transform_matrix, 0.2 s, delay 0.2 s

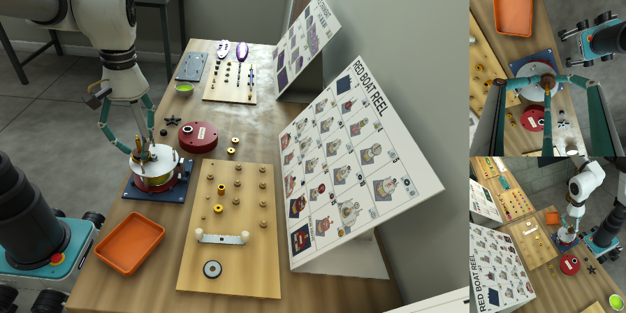R 436 -7 95, 0 0 -100, -67 74 0, 35, tips 0 -24 200, 20 12 199, -21 12 199. Base. Camera 662 -470 530, -2 73 -68, 99 8 6
matrix: -0.745 -0.667 0.002 0.436 -0.667 0.745 0.000 -0.007 -0.001 -0.001 -1.000 0.095; gripper: 0.035; thumb: 0.000 -0.024 0.200; index: 0.020 0.012 0.199; middle: -0.021 0.012 0.199
base: 0.000 0.000 0.000

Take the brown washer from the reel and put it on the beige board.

gripper: 0.026; thumb: 0.000 -0.019 0.200; index: 0.016 0.009 0.199; middle: -0.017 0.010 0.199
